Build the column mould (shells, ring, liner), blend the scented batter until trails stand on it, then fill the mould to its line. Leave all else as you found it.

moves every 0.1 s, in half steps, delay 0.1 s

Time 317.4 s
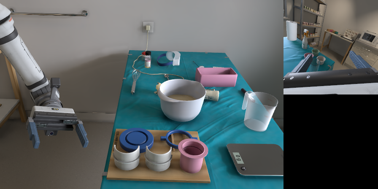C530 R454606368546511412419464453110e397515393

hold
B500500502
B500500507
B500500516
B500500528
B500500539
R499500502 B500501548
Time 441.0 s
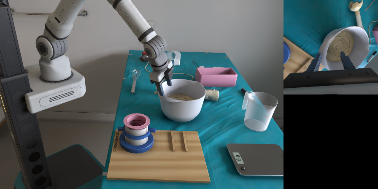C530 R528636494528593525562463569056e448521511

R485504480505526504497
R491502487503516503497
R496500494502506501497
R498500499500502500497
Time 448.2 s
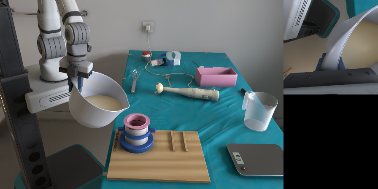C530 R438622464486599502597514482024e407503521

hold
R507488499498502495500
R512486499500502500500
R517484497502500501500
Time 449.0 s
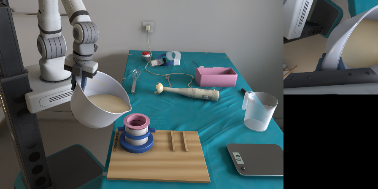C530 R442620463476597504595524480024e411504518

R516482498501500503500
R512484497
R510486498499500497500
hold
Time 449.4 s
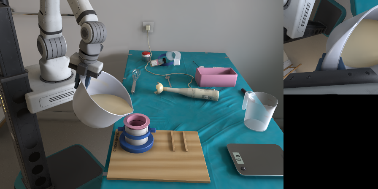C530 R444618462471596505594529481024e414505516

R504490500
R504490500
R503488499498502495500
R502488501
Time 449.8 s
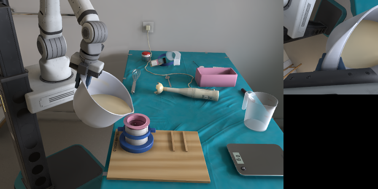C530 R445618462470595506593530480024e414505516

R504490500500500496500
R504490502
R502488501498500495500
R503488499
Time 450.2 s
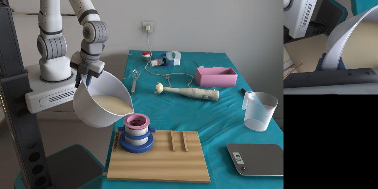C530 R445617462469595506593532481024e414505516

R504488500498500495500
R504488500500498496500
hold
R503490499498500495500
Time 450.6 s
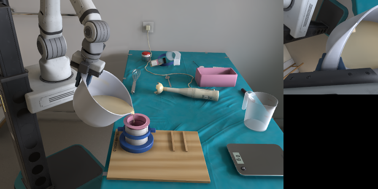C530 R445617462467594506592533481024e415506515

R504488500
R504488500500500496500
hold
R503490499
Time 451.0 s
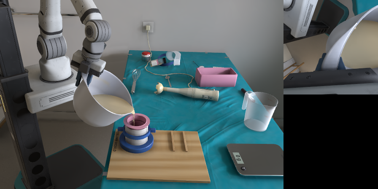C530 R445616462466594507592534481024e415506515

R503488499498500495500
hold
R504490502498500495500
R504490502
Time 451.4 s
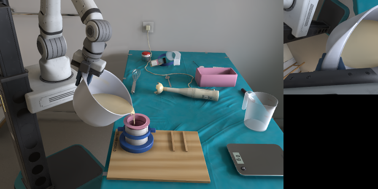C530 R445615462465594506592535481024e415506515

hold
R503490499
hold
R503490499500500496500
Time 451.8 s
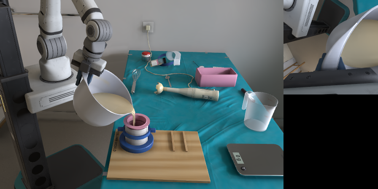C530 R446615462465594506592535481024e415506515

hold
hold
hold
R504490502
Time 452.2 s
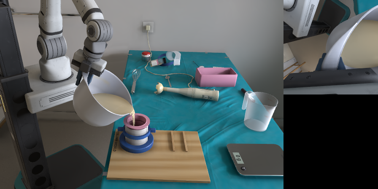C530 R446615462465593507591536481024e416506515

R504490502498500495500
hold
hold
R503492499
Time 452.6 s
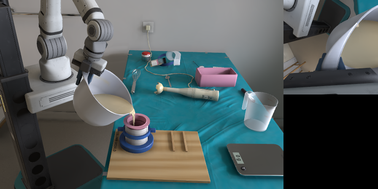C530 R446615462464593507591536481024e416506515

hold
hold
hold
hold
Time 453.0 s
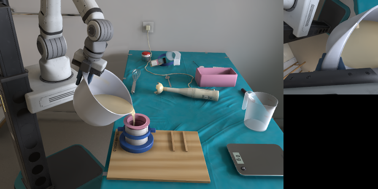C530 R446615462464593507591536481024e416506515

hold
hold
hold
hold
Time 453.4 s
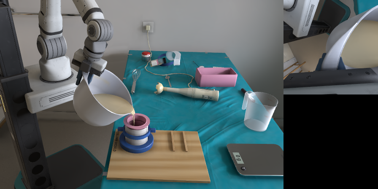C530 R446615462464593507591536481024e416506515

hold
hold
hold
hold
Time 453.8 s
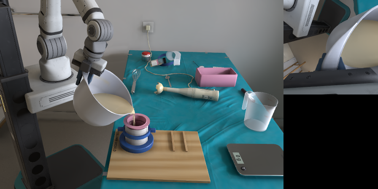C530 R446615462464593507591536481024e416506515

hold
hold
hold
hold
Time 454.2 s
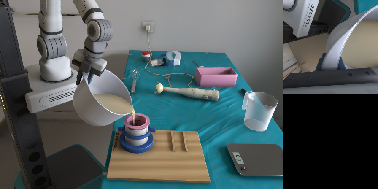C530 R446615462464593507591536481024e416506515

R502490501500500496500
hold
hold
hold
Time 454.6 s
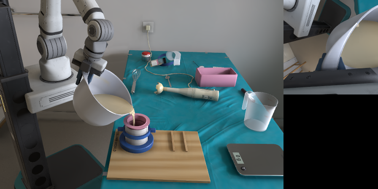C530 R446614462464593507591537481024e416506515

hold
hold
R504492500
hold
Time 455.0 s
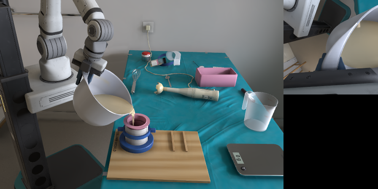C530 R446614462464593507591537481024e416506515

hold
hold
hold
hold
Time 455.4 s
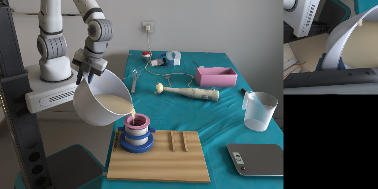C530 R446614462464593507591537481024e416506515

hold
hold
hold
hold
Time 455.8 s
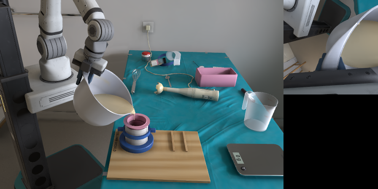C530 R446614462464593507591537481024e416506515

hold
hold
hold
hold
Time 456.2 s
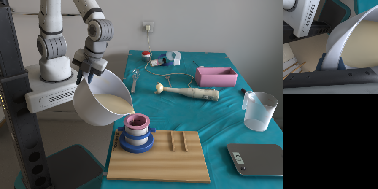C530 R446614462464593507591537481024e416506515

hold
hold
hold
hold
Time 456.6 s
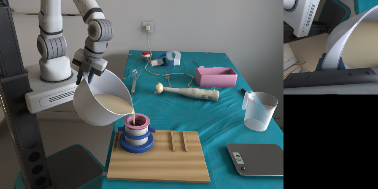C530 R446614462464593507591537481024e416506515

hold
hold
hold
hold
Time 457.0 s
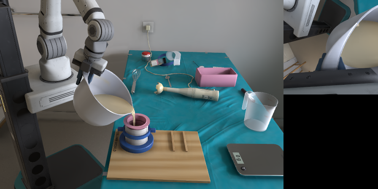C530 R446614462464593507591537481024e416506515

R502490501
hold
R503490499499500497500
R504490500
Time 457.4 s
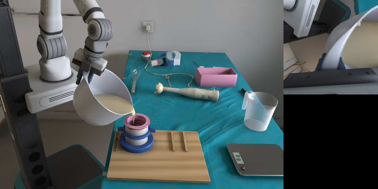C530 R446614462463593507591538481024e416506515

hold
hold
hold
hold
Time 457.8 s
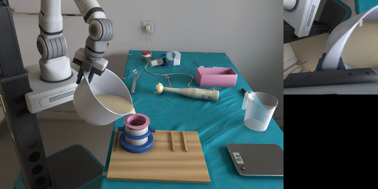C530 R446614462462592507591538481024e417506515

R503492499
hold
hold
hold
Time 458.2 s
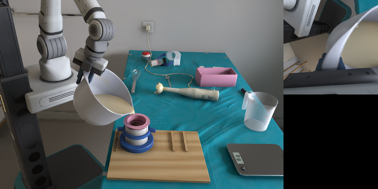C530 R446614462463592507591538481024e417506515

hold
hold
hold
hold
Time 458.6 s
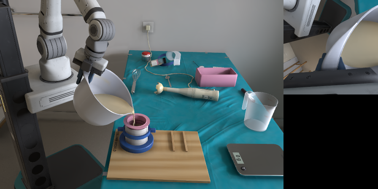C530 R446614462463592507591538481024e417506515

hold
hold
hold
hold
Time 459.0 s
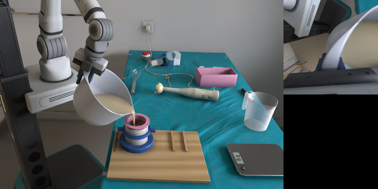C530 R446614462463592507591538481024e417506515

hold
hold
hold
hold
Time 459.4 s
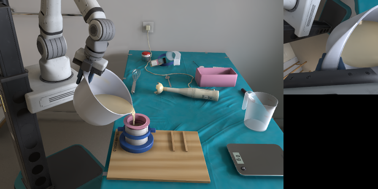C530 R446614462462592507591538481024e417506515

hold
R502490501
hold
hold
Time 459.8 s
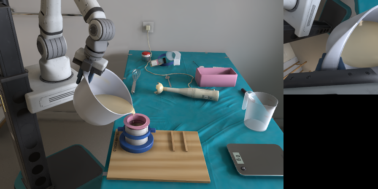C530 R446613462462592507591538481024e416506515

hold
hold
R503492499
hold
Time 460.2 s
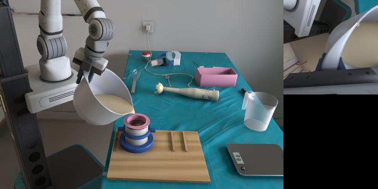C530 R446613462463592507591538481024e416506515

hold
hold
hold
hold
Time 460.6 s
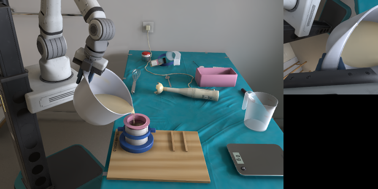C530 R446613462463592507591538481024e416506515

hold
hold
hold
hold
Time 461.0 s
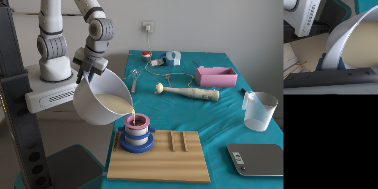C530 R446613462463592507591538481024e416506515

hold
hold
hold
hold
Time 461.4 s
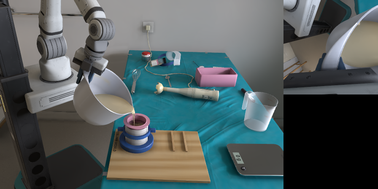C530 R446613462463592507591538481024e416506515

R502492501499500497500
hold
hold
R503492499499500493500
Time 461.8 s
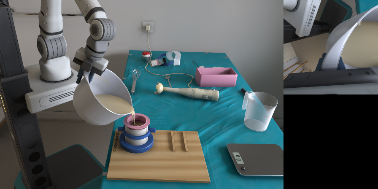C530 R446613462461592507590539481024e417506514

hold
hold
hold
hold
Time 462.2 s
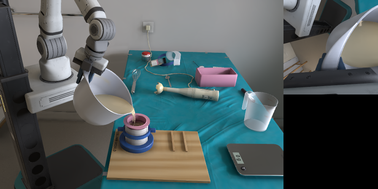C530 R446613462462592507590539481024e417506514

R502494501
hold
hold
hold
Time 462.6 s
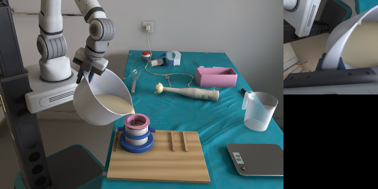C530 R446613462462592507590539481024e417506514

hold
hold
hold
hold
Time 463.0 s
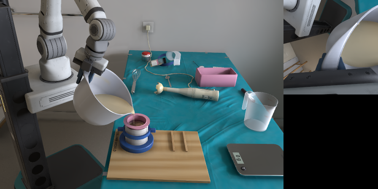C530 R446613462462592507590539481024e417506514

R504490500
hold
hold
hold
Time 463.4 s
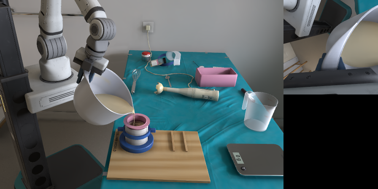C530 R447613462462592507590539481024e417506515

hold
hold
hold
hold
